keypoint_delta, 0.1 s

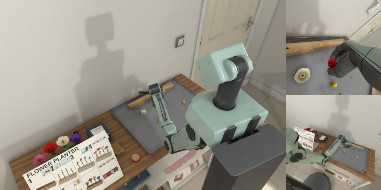R 82 1144 1175, 0 100 0, 30 0 95, 36, tips 19 28 148, 31 83 150, 8 83 149, -13 50 75. Base. Camera 1215, -1 67 74, 100 1 0

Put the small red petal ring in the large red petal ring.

R480493485502500503497500496t500502500i500498499m500499500r500500501 B500500500
